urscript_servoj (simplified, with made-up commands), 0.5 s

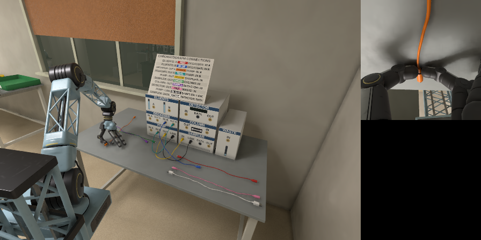R joints -26 45 -16 92 14 67 100, 658 182 4, -38 -4 -92, -7 -99 8, 4, tips 0 -17 156, 30 122 160, 0 11 158, -30 119 162. Torso joints 395. Base. Camera -340 -492 774, 88 13 -45, 16 -99 4
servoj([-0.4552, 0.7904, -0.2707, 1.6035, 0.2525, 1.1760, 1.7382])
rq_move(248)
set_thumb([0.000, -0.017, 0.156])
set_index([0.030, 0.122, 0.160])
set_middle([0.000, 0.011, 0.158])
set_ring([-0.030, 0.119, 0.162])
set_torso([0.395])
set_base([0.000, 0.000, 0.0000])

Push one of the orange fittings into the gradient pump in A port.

servoj([-0.4589, 0.7740, -0.2757, 1.6010, 0.2463, 1.1997, 1.7443])
rq_move(255)
set_thumb([0.000, -0.002, 0.148])
set_index([0.030, 0.110, 0.169])
set_middle([0.000, -0.011, 0.144])
set_ring([-0.030, 0.104, 0.172])
